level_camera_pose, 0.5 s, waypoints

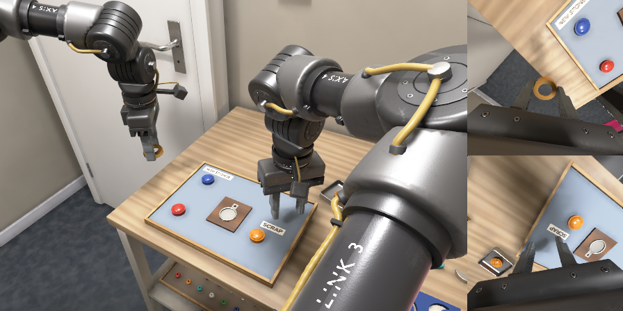R 85 494 457, 0 100 0, -98 0 -22, 41. L -210 465 632, 0 100 0, 5 0 -100, 44. Camera 546, -3 61 79, 100 4 0
R521624364500600500402500478041 L448616408500600500505500400044

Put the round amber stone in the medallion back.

R506624355500600500402500478045 L447616408500600500505500400034
